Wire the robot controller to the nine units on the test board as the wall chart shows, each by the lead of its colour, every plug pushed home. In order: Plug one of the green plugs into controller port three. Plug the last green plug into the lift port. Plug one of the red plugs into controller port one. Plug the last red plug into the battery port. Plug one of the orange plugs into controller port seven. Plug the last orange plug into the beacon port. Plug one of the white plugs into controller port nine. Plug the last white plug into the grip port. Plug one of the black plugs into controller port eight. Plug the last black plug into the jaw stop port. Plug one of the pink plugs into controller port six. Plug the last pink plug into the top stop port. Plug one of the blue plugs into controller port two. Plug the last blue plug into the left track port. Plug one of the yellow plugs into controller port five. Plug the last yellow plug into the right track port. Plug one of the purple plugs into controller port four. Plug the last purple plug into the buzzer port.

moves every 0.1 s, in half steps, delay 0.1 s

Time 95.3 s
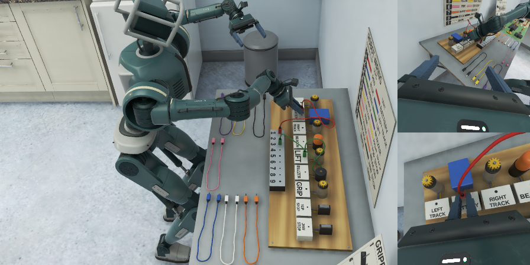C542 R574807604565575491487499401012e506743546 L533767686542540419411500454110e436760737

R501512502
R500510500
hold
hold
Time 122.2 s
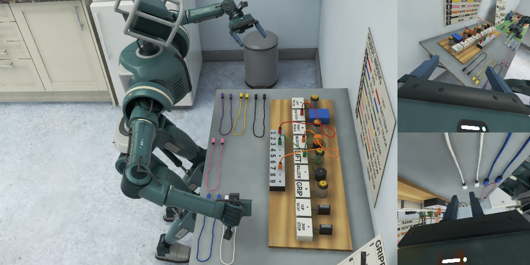C542 R497809495509568573401501511027e426744471 L533767686542540419411500454110e436761737

R499510521500500500503
R501530558502504501500
R502542572502504501495
R502540553
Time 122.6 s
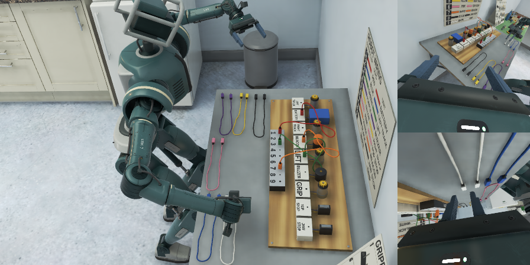C542 R497812502509567573401500512029e426744471 L533767686542540419411500454110e436761737

R503532528
R501526512
R501518504
R500512500
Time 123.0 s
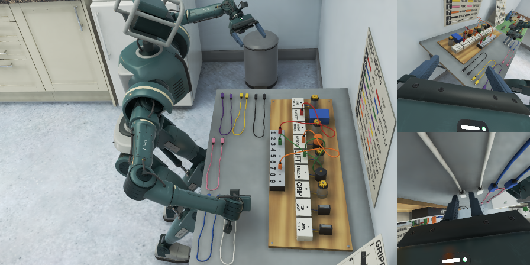C542 R498819508510567573401500513025e428746471 L533767686542540419411500454110e436761737

hold
hold
R500500500500500500475
hold
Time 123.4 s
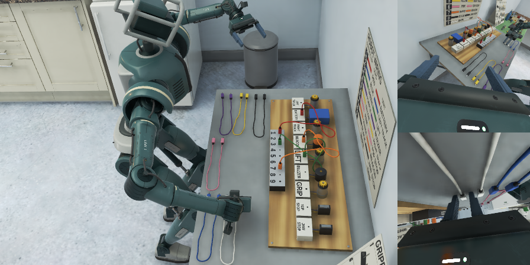C542 R498820508510567573401500513024e428746471 L533767686542540419411500454110e436761737

hold
hold
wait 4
R498500501
hold
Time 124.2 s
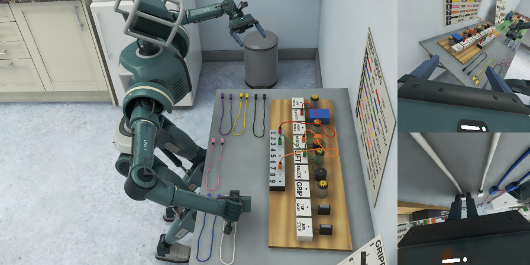C542 R498820508510567573401500513012e429746471 L533767686542540419411500454110e436761737

hold
hold
R502484501497498497500
R507466502492494494500
R509454504482486486500
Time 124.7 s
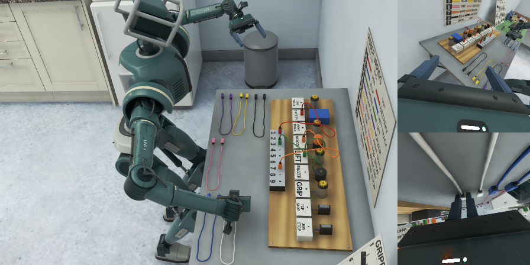C542 R498818508510568572401502512012e427745471 L533767686542540419411500454110e436761737

R511450503474476480500
R517446502469470475500
R524440504464466472500
R530438503461466471500
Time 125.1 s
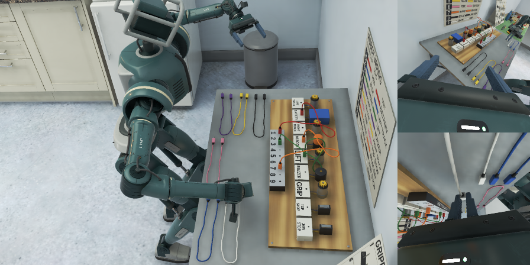C542 R500809509509578562401515496012e425743471 L533767686542540419411500454110e436761737

R533440502461464469500
R538442502461464469500
R543446505461464469500
R550452508461464469500
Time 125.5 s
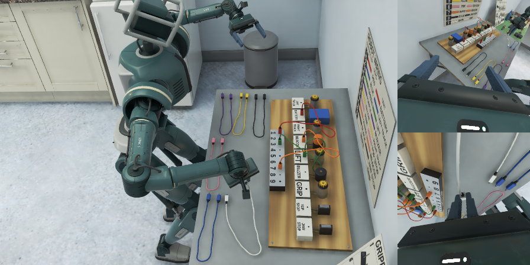C542 R507796509514590540411530465012e427742471 L533767686542540419411500454110e436761737

R555462512461464469500e544498503 Le500500500
R560474517458464468500
R565484520458464468500
R566496522461464469500
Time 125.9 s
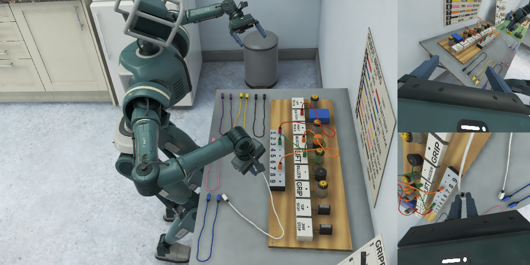C542 R519788511527594518432532434012e436742471 L533767686542540419411500454110e436761737

R566502522461464469500
R562514523460464467500
R559526520460464467500
R542540512463468470500
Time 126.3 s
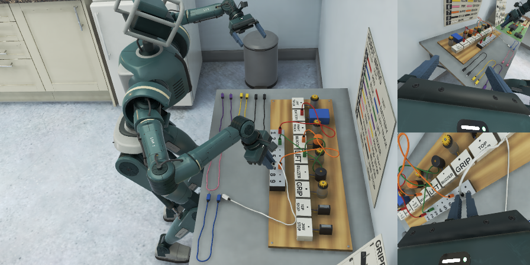C542 R532788516546589501459522412012e447745473 L533767686542540419411500454110e436761737

R522550505466470474500
R506552498471474477500
R499546496476480481500
R497538497487488489500
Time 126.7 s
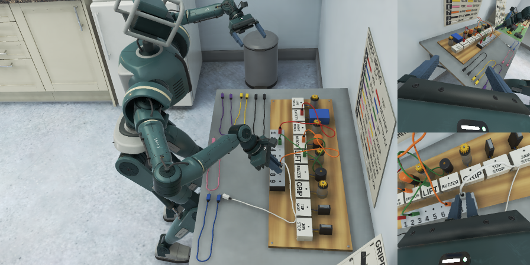C542 R538797517562578492482504402012e448749474 L533767686542540419411500454110e436761737

R498530499
R498518499
hold
hold
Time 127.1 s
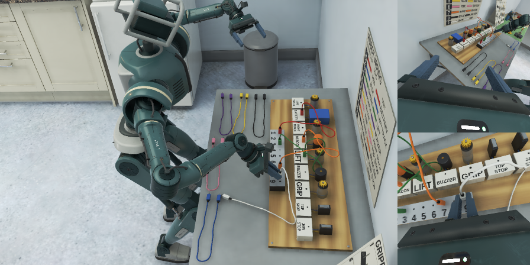C542 R538804517567574491488499401012e446751474 L533767686542540419411500454110e436761737

hold
R500508500
R500514500500502500500
R500516500
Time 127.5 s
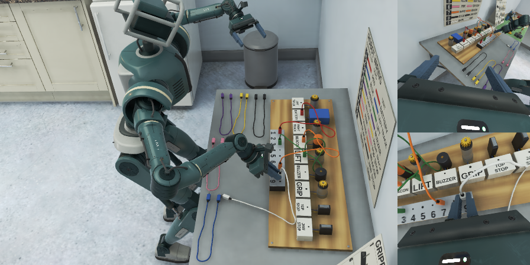C542 R538805517566574491487499401012e446751474 L533767686542540419411500454110e436761737

R500514500
R500512500
R500514500
hold
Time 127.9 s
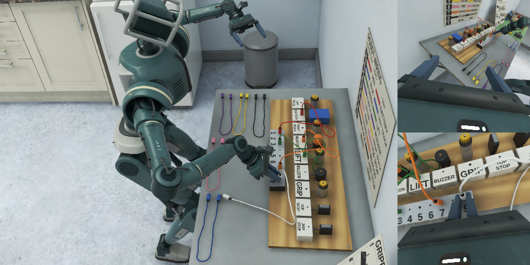C542 R538807517567574490487499401012e447752474 L533767686542540419411500454110e436761737

R500508500501500502500
hold
hold
R500514500
R500522500
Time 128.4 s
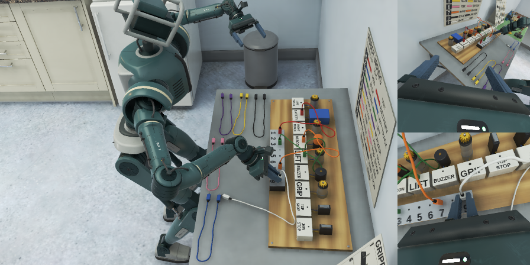C542 R538807517567574490487499401012e447752474 L533767686542540419411500454110e436761737

R500526500
R500526500
hold
R500518500
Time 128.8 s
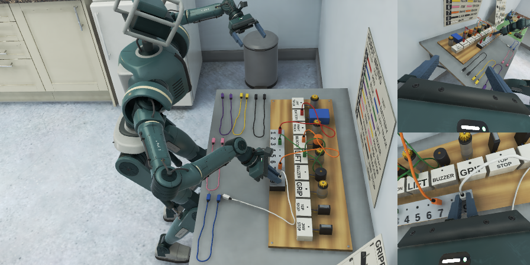C542 R538809517568573490487499401012e447753474 L532767686542540419411500454110e436761737

R500510500
R498500501
R498498501
hold
hold
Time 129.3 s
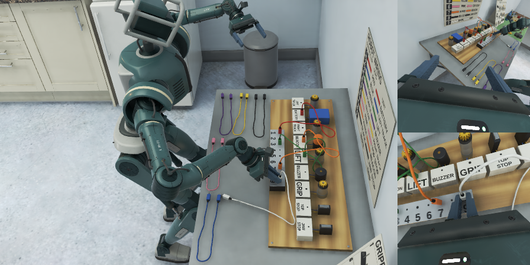C542 R538809517567574490487499401012e447752474 L533767686542540419411500454110e436761737

R500498500500500500515
R500498500500500500511
hold
R500500500
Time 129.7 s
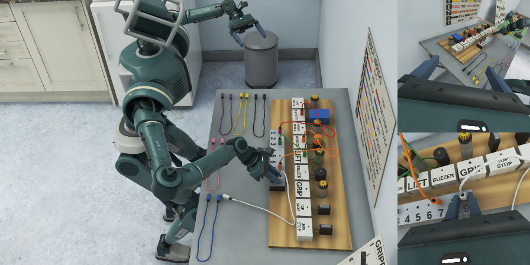C542 R538808517566574490487499401023e447752474 L533767686542540419411500454110e436761737

R496494499
R488480501
R478464502501500502500
R472454505501500504500
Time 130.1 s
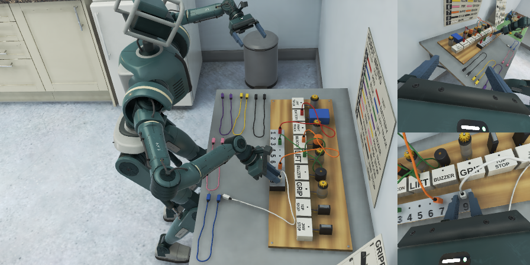C542 R535805517566574490487499401023e445751473 L533767686542540419411500454110e436761737

R472452503506504513504
R474454503509506527500
R473454501515510540500e519472501
R468452502519512549500
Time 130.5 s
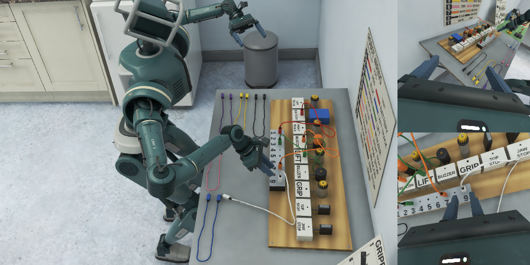C542 R530796518556582492483502401027e444748473 L533767686542540419411500454110e436761737

R458458497521512555500
R445476488522512558500
R438496477522512560500
R437514471523514562500
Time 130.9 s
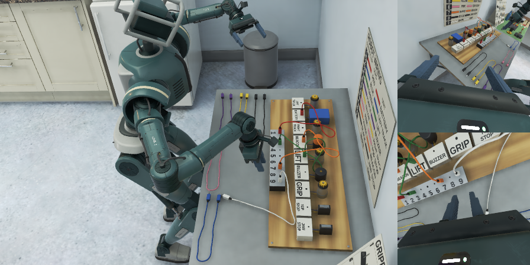C542 R521789516521598502472508404027e448743474 L533767686542540419411500454110e436761737

R440526468522514560500
R442530468522514560500
R444532469522514560500
R447538471522514560500
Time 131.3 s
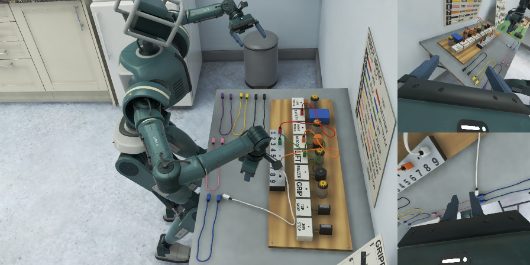C542 R507795509474594521457509410027e451745474 L533767686542540419411500454110e436761737

R457544476521512556500
R468548481518512551500
R479550489516510545500
R488548495512508536500e541526520
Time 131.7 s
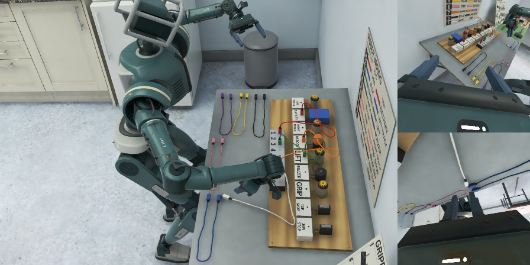C542 R500803505447577536448504415027e455749476 L533767686542540419411500454110e436761737

R496536499508506523500e531518517
R500518500503502510500
R500504500501500502500
hold
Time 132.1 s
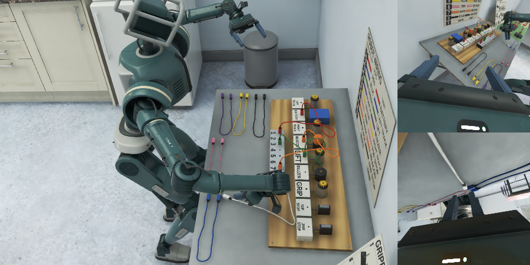C542 R499809505438567542445501417027e461753480 L533767686542540419411500454110e436760737

R500500500
R484510508497498495494
R453528525488492485500
R440538530487490483500
R455534524
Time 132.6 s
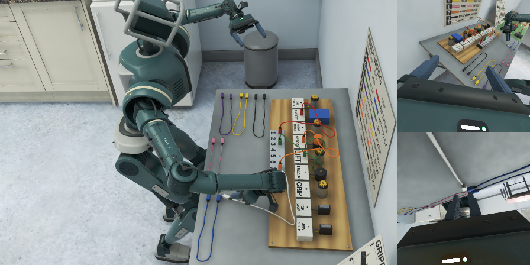C542 R493813508441573536448500414021e454753476 L533767686542540419411500454110e436760737

R477530514
R491526506
R496520501
R500512500
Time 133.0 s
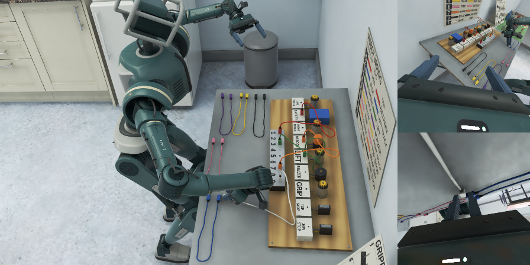C542 R488818511442574534449500414021e452754476 L533767686542540419411500454110e436760737

hold
hold
R500500500500500500479
hold
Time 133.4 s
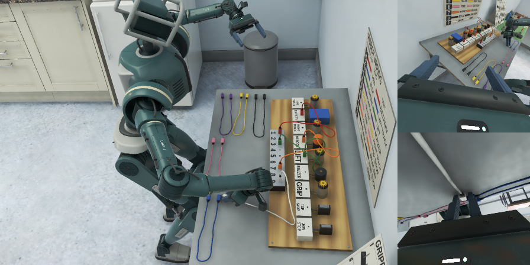C542 R488820511442574534449500414021e452754476 L533767686542540419411500454110e436760737

hold
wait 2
R500504500
R500508500
hold
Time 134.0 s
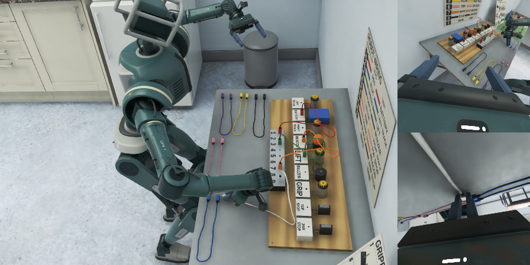C542 R488820511442574534449500414012e452754476 L533767686542540419411500454110e436760737

hold
R502488501497500495500
R507466502495498489500
R518438504492496479500
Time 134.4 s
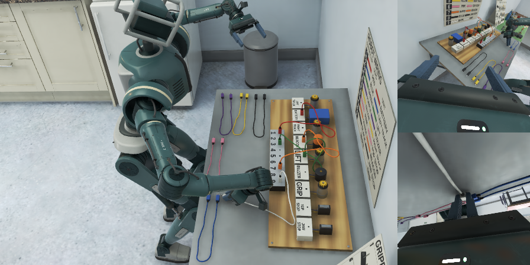C542 R489817511445577533450500414012e451753475 L533767686542540419411500454110e436761737

R532422502490494470500
R549416499487492460500
R565418497486490456500
R578420496484490455500
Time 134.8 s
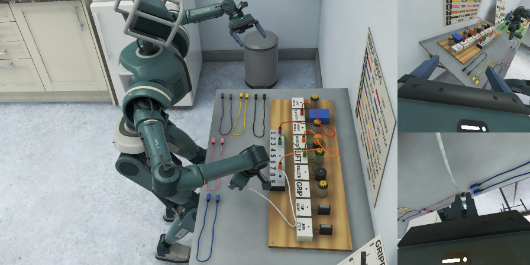C542 R496803511462589524454505411012e448748474 L533767686542540419411500454110e436760737

R584424496484490455500e513472501
R584428496484490455500
R586432496486490454500
R594446496486490454500
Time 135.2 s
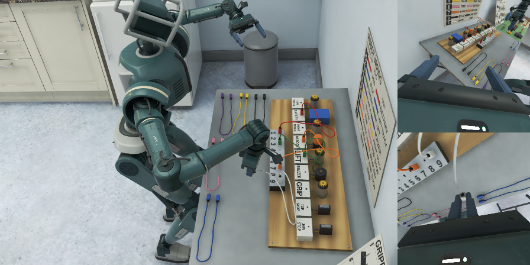C542 R513787510492599511463507407012e450743474 L533767686542540419411500454110e436760737

R602462494484490455500
R608478494484490455500
R610492494486490454500
R612502493485490452500
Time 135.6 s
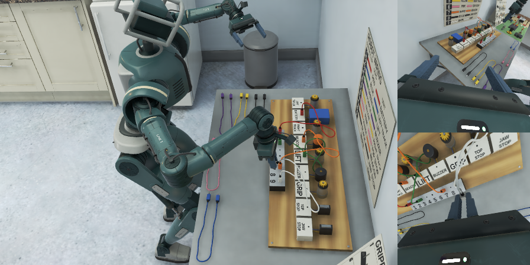C542 R535780509523597501473507404012e456741476 L533767686542540419411500454110e436760737

R610510492483490453500
R597534493483492453500
R578560492486492454500
R544574493487492460500
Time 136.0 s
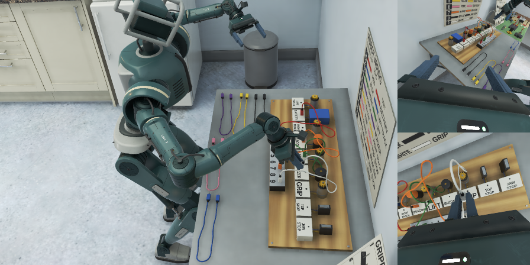C542 R556784507553584492481503402012e461745478 L533767686542540419411500454110e436760737

R515574494489492466500
R499568496491494473500e468524490
R497556497495496481500e478518493
R498544499497498490500e489510497
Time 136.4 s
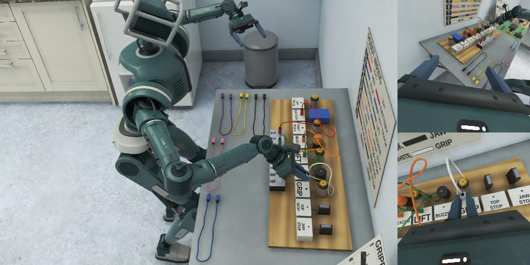C542 R560797506571569490486499401012e456751477 L533767686542540419411500454110e436760737

R496534499e498508501
R498518501
hold
hold
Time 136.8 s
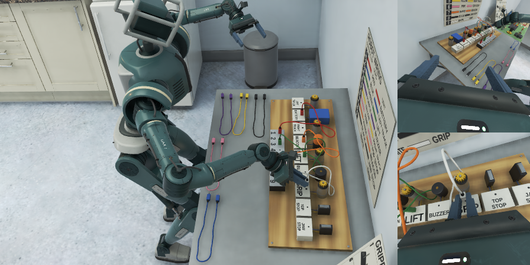C542 R559803506573567490487499401012e455753477 L533767686542540419411500454110e436761737

hold
R502508499
R502516499
R500518500
R500512500
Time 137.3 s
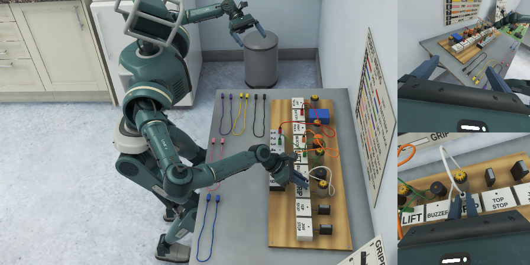C542 R560805506573568490487499401012e455754477 L533767686542540419411500454110e436761737

R500510500
R500512500
R500512500
hold
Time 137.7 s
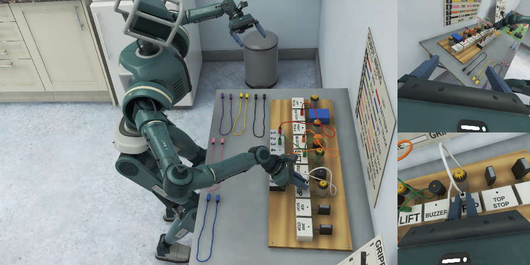C542 R559807506573567490487499401012e455754477 L533767686542540419411500454110e436761737

hold
hold
R502516499
R502522499
R502526499
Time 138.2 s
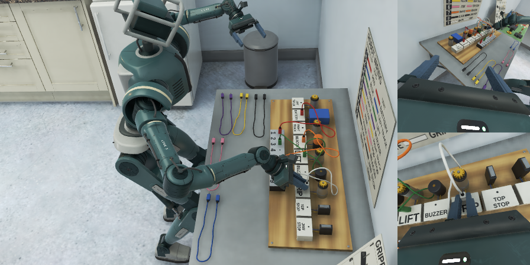C542 R559807506574567490487499401012e456755477 L532767686542540419411500454110e436761737

R502526499
R502520499
hold
R502510499
R500500500
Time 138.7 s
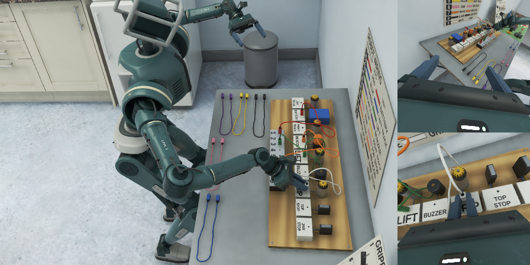C542 R559808506574567490487499401012e456755477 L532767686542540419411500454110e436761737

R500498500
hold
hold
hold
hold
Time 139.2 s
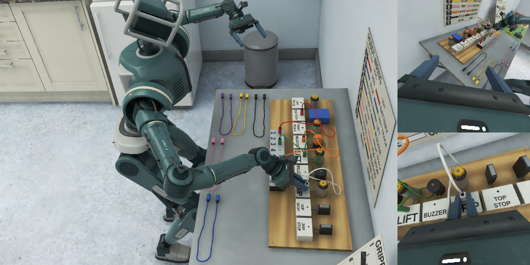C542 R559808506573568490487499401012e456755477 L533767686542540419411500454110e436761737

R502496499
hold
hold
R502496499499500498514
R502498499499500498511
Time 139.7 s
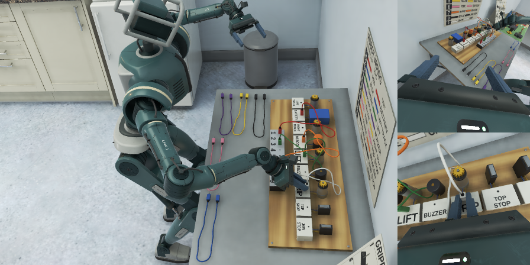C542 R559808506573568490487499401012e456755477 L533767686542540419411500454110e436761737

hold
hold
R494496500
R484482502
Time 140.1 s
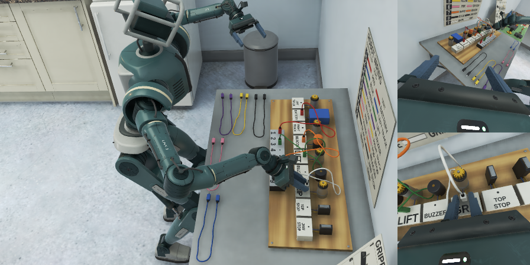C542 R560808506573567490487499401023e456755477 L533767686542540419411500454110e436761737

R474464503
R468450504502502501500
R462436504510508508504
R459420509519514516500
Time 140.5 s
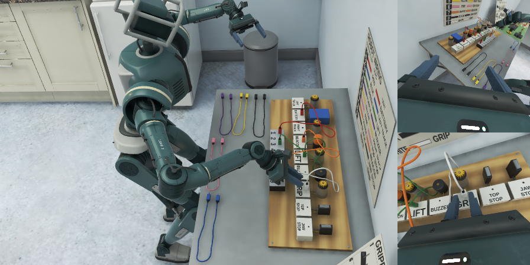C542 R554800506573568490486500401023e452752475 L533767686542540419411500454110e436761737

R453420525526520520500
R443438552528522521500
R439462574529524523500
R439486591529524525500
